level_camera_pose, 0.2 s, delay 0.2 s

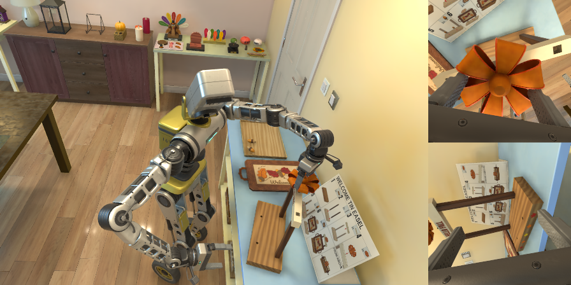R 144 1075 544, 95 23 18, -21 97 -16, 110. L 431 800 734, 0 100 -2, -71 -1 -70, 90. Base. Camera 1233, 6 66 75, 100 -10 0
R536769386595523518479597484110 L608700433500600498429499430090 B500500500

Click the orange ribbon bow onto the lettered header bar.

L608705432500600499429500429088
